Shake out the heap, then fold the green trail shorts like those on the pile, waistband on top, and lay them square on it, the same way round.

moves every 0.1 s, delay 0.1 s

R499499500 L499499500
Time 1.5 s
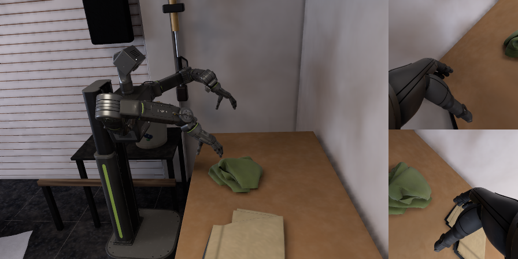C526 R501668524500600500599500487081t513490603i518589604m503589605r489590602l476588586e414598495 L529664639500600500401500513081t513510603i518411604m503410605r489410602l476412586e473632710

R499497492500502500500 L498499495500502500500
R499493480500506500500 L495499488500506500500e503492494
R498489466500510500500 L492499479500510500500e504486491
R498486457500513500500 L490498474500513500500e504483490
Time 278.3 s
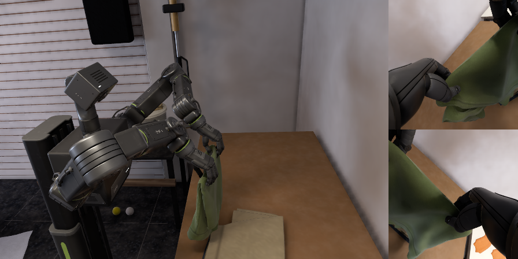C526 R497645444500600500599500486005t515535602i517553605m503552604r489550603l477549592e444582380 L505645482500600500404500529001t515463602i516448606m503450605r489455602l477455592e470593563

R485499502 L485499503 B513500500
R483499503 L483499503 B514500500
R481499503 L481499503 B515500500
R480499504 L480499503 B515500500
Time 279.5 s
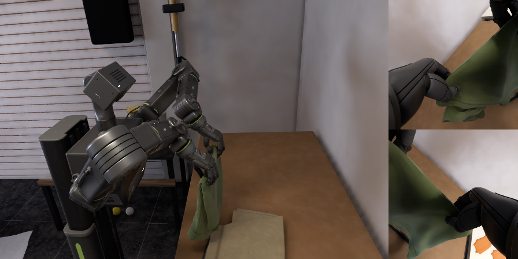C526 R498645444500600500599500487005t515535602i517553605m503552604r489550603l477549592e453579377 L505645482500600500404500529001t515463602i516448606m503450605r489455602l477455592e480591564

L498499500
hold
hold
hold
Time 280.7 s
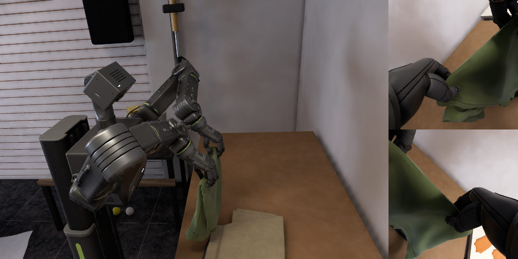C526 R497647444499600500599501487005t515535602i517553605m503552604r489550603l477549592e453578378 L505647481499600500404499529001t515463602i516448606m503450605r489455602l477455592e481591563

R503525495501500505500 L504526495502499504500e513509489
R505527496501500505500m500493498 L506527496502500505500e513511491
R508528497501500506500e520520497 L509528497502500506500e514513491
R511529497501500506500t501523488 L511529497502500507500e514514491
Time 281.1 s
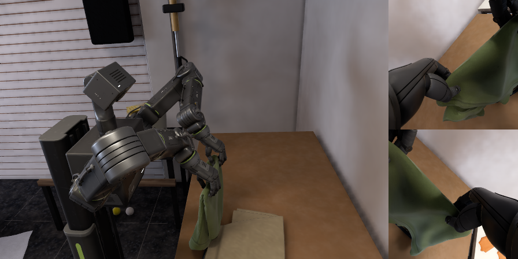C526 R498656442493600501599507487005t515535603i517553605m503552604r489550603l477549592e456581378 L506656479494600502404494528001t515463602i516448606m503450605r489455602l477455592e485593560

R514528496502500507500r500497500l500499500 L513528497502500506500
R515527496502500507500i500483494 L514527496502500506500
R514525496501500506500 L514525496502500505500
R514522496501500505500 L514522496502500505500
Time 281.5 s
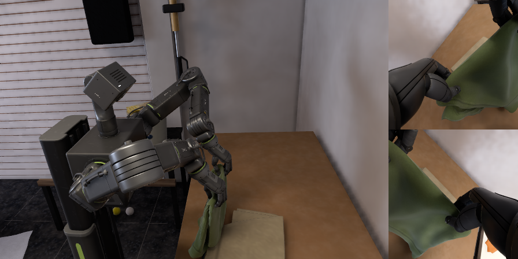C526 R503666441485599502598515488005t515535603i517553605m503551605r489549603l477549592e463588377 L511666479486599504405485528001t515463602i516448606m503450605r489455602l477455592e490598557

R513519496501500504500t501524488m501493497 L513519497501500505500r500502500
R512516496501500504500 L512517497501500504500
R508511498 L508511498
Rl500499500
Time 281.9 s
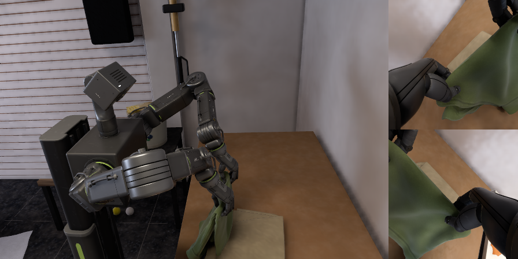C526 R508673440479598503597521488005t516534603i518553605m504551605r489548603l477548592e468593378 L516673478479598506406478528001t515463602i516448606m503451605r489455603l477455592e494602554

Rt501525487
hold
hold
hold
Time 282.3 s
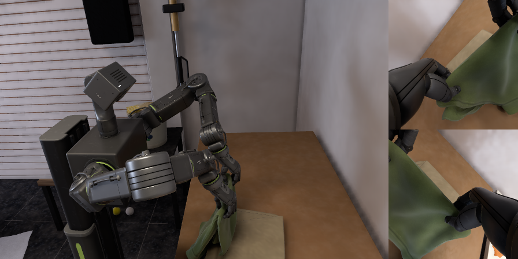C526 R509675440478597503597522488005t516535603i518553606m504551605r489548603l477548592e469594378 L517674477479598506406478527001t515463602i516448606m503451605r489455603l477455592e494603553

hold
hold
L499499501
hold
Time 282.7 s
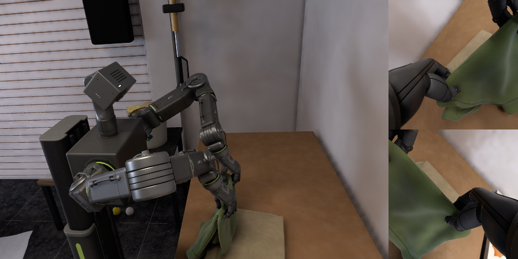C526 R509675440478597503597522488005t516535603i518553606m504551605r489548603l477548592e469594378 L517674477479598506406478527001t515463602i516448606m503451605r489455603l477455592e494603553

R499499501
hold
hold
hold
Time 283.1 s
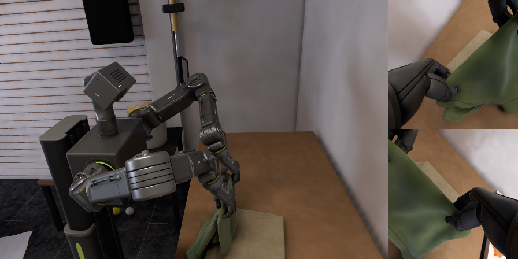C526 R509675440478598503597522488005t516535603i518553606m504551605r489548603l477548592e469594378 L517674478479598506406478527001t515463602i516448606m503451605r489455603l477455592e494603554

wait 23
R503503498500500501500 L504504498500500501500
R508508496500500503500 L509509496501500503500
R513513495501500504500 L513513495501500504500
R516515494501500504500 L516514494502500504500e507506488
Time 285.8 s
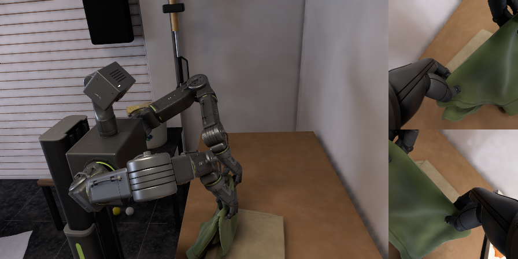C526 R511676440476597503596524488005t516535603i518553606m504551605r489548603l477548592e469595378 L519676477477597507407476527001t515463602i516448606m503451605r489455603l477455592e495604553

R517515494501500504500 L517515494502500504500t501479489
R518515494501500504500e510510505 L519515494501500504500m501509496
R520514494501500504500e511512506 L520515494501500504500
R522515494501500504500 L522515494501500503500
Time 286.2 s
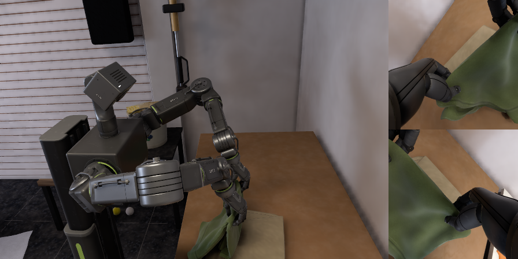C526 R517682438471596504595530488005t516535603i518553606m504551605r489548603l477548592e473599379 L525682475471595508408470527001t515463602i516448606m503451605r489455603l477455592e498607548

R524515494501501504500 L524515494501500503500i500519493
R525516493500501504500 L525515494501500503500l500501500
R525516493500500503500r501498499 L525516494501500504500
R524517493500500503500 L524517494501499503500
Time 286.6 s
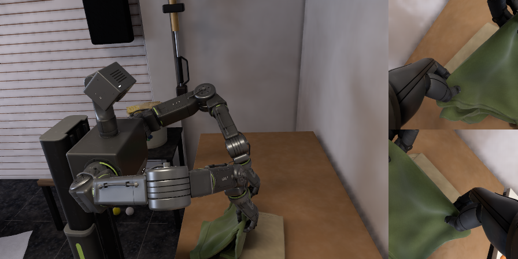C526 R526687436465594505593535488005t516535603i518553606m504551605r489548603l477548592e477605381 L534687473467594510410466527001t515463602i514448606m503451605r489456603l476455592e501612544

R524518494501500503500 L523519494501499503500
R523519494501500503500r500498499 L523520494501500502500
R521520494501500502500 L522520494501500502500
R520521494500500502500e512519512 L520520495501500502500e505518479
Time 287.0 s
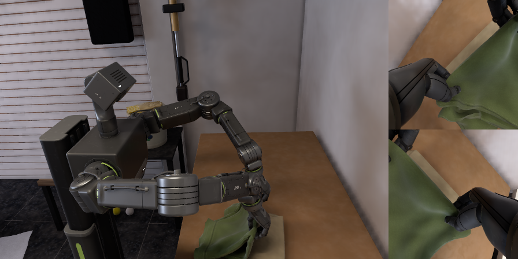C526 R534694434461592505591539489005t516535603i518553606m504551605r490548603l477548592e481612384 L542694472463592511412461526001t515463602i514448606m503451605r489456603l477455592e504618538

R518521495500500502500 L518520496e504517481
R516520496 L516520496501500501500e503516480
R514519497 L514520497e503519482
R512519496500500500500 L512519497
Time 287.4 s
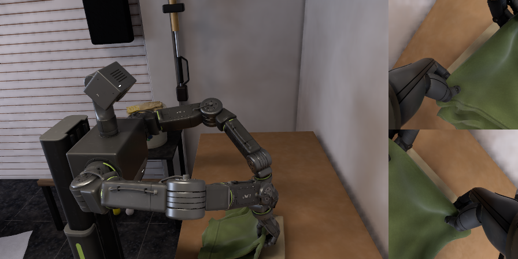C526 R541701433459591505590542489005t516535603i518553606m504551605r489548603l477548592e484618388 L549701470460591512413458525001t515463602i514448606m503451605r489456603l477455592e506624531

R510518497 L510518497500500500500
R509516497 L509517498
R506510499500500500500
L502505500
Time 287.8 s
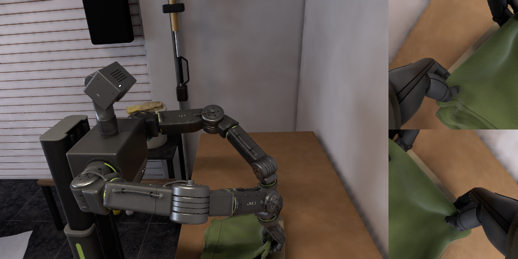C526 R545707432458591505590542489005t516535603i518553606m504551605r489548603l477548592e486624391 L553708469459591512413458526001t515463602i514448606m503451605r489456603l477455592e506630527

R500501500
hold
hold
R501502499 L501502499
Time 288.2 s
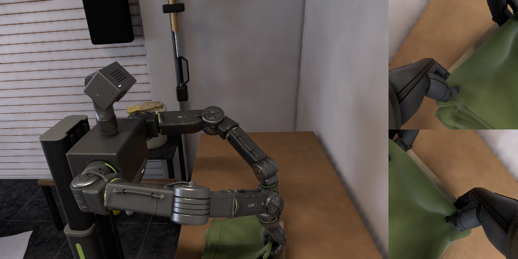C526 R545708432458591505590542489005t516535603i518553606m504551605r489548603l477548592e487625391 L553708469460591512413458526001t515463602i514448606m503451605r489456603l477455592e506631526

R503504499 L504504499
R506507499 L506507498
R507508498i499483493 L507508498
R507509498 L507509498
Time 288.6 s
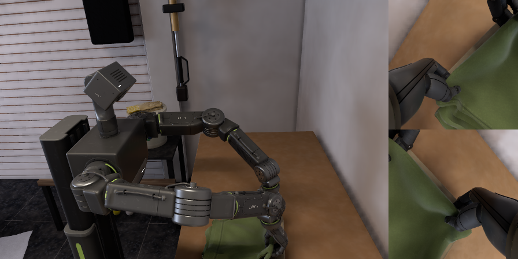C526 R547710432458591505590542489005t516535603i518553606m504551605r489548603l477548592e487627392 L555710469460591512413458526001t515463602i514448606m503451605r489456603l477455592e506633525

R506510498 L506510499
R505509499 L506510499
R505508499 L505509499
R503505499
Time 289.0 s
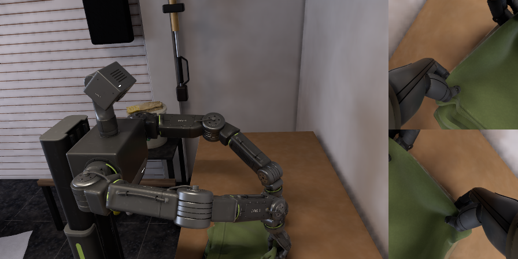C526 R549713431458591505590542489005t516534603i517553605m504551605r489548603l477548592e488631394 L557714468459591512413458526001t515463602i514448606m503451605r489456603l477455592e506636522

Ri500483494m500493497
hold
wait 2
R500502500499500498500t500522488i500484494 L501501500499500498500t501481490i503518493m501508497l500499500
R502502499499500497500t499511495i500490497m500497499r500501500l500503500 L502501500499500497500t499491497i503512496m501504499r500497500l500496500
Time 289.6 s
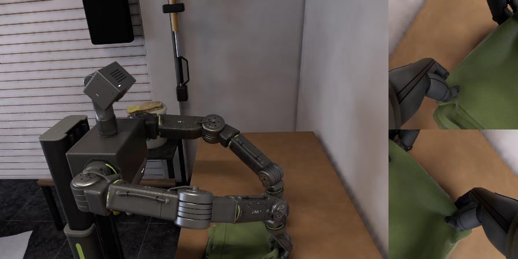C526 R550714431458591506590542489005t516534603i517553606m504551605r489548603l477548592e488632395 L558714468460591512413458525001t515463602i514448606m503451605r489456603l477455592e506638520

R503502499499500495500t497493500i500502499m500505500r500508500l500508500 L504500499498500495500t498509502i502498499m500495500r500493499l500489500
R504501499499500495500t497493501i499500500m500502501r500504499l500506500 L504500499498500495500t497508502i502501499m500498500l499493500
R504500498499500493500t497487501i500506500m500507500r500508499l500507500 L504500499498500493500t497514501i502495499m500493499r500492500l499491500
R504499498498500492500t498492501i500503500m500502500r500502500 L504499499498500493500t497508501i501498500m500498500r500496500l501497500
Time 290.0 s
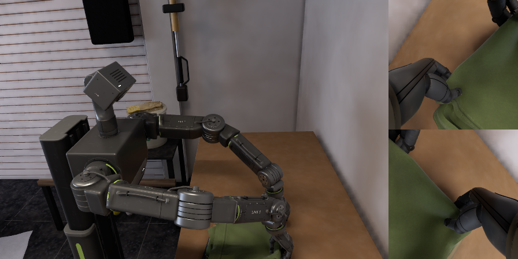C526 R552715431462593505592538489013t514528604i518554605m504554605r489554603l477554592e488632395 L560715468464593510411462526009t514470604i517448605m503448605r489450602l476447592e506638521

R503498499498501491500t498488500i500508500m500507500r500507500l500508500 L503498500497500492500t498512500i500493500m500494500r500492500l501493500
R503498499498501491500t498494500i500502500m500501500r500502500l500503500e498501495 L503498500497500492500t499507500i500498500m500498500r500496500l501497500e501495503
R503499499499500491500t499490499i500506500m500506500r500507500l500507500 L504499500497500491500t500506500i500493500m500493500r500492500l500493500
R503500499499500491500t499495499i500502500m500502500r500503500l500503500e498505493 L504499499497500491500t501499500i500498500m500497500r500498500l500498500
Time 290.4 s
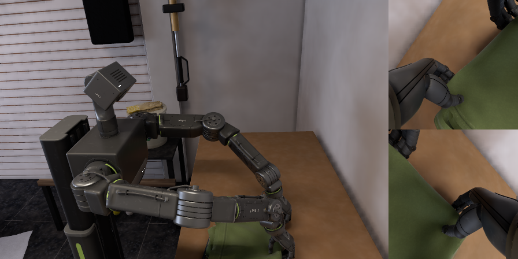C526 R554715430472596503595529488031t512516605i517560605m504559605r489560602l477561592e488630394 L562715468472596508408471527027t512482605i518442605m503443605r489442602l477441592e506636523

R504500499499500491500t500491499i500507500m500508500r500507500l500508499 L504499499497500491500t501503500i500493500m500493500r500493500l500493500
R504499499498500491500t500495499i500503500m500504500r500503500l500504499e498506495 L503499499497500491500t501500500i500498500m500497500r500498500l500497500e501500502
R504499499498500491500t501491499i500508500m500508500r500508500l500508500 L504500499497500492500t500506500i500493500m500493500r500493500l500493499
R503500499498500491500t501495500i500504500m500504500r500505500l500504500 L504500499497500492500t500502500i500498500m500498500r500498500l500498499
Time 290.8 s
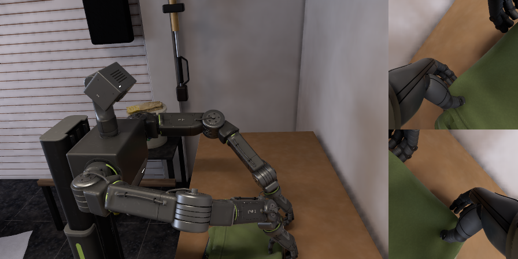C526 R556715430482598502597518487046t512507604i518565605m504566605r489566602l477568592e487631391 L564715467483598505406482528036t513485605i518437605m503437605r489436602l477434592e506634525

R504501499499500491500t501491500i500509500m500509500r500509500l501505500 L504501499497500492500t500507500i500494500m500494500r500493500l500494500
R504501499499500492500t500487500i500512500m500512500r500512500l500507498 L504500499497500492500t500512499i500490500m500490500r500490500l500490499
R502501499499500494500t500486499i500512500m500512500r500512500l500508497e499507497 L502500499498500494500t500519499i500485500m500485500r500485500l500487497e500499498
Rl500507497 Lt500520498i500488500m500487500r500488500l500490497
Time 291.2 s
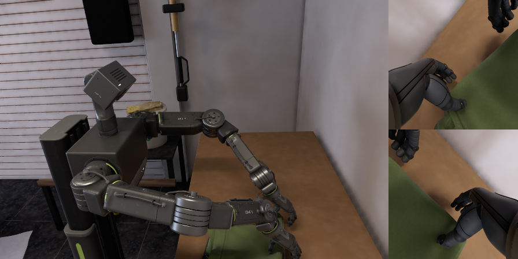C526 R558715429492600501599508487067t513496604i518576606m504576606r489576603l477576591e486632390 L566715467492600503404492528051t513493605i518429605m503429605r489429602l477426592e506634526

R499500500 Lt500516498
Rt501500500l499505498
Rt500502501
Rt500504501 Lt500499500
